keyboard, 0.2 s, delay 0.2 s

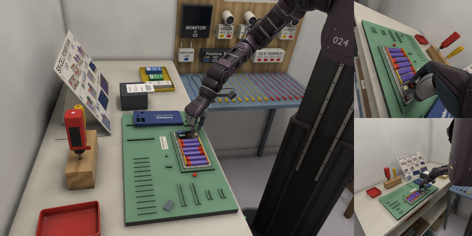R 104 539 756, 1 100 -4, -73 -2 -68, 9, tips 12 24 105, 13 54 106, 5 37 62, -9 34 55, -18 33 49. Base. Camera 603, 4 55 83, 100 -7 0

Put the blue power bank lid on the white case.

> z72 thumb -1 -34 -11 index 1 33 -13 middle -2 53 27 ring -3 39 37 little -2 15 32
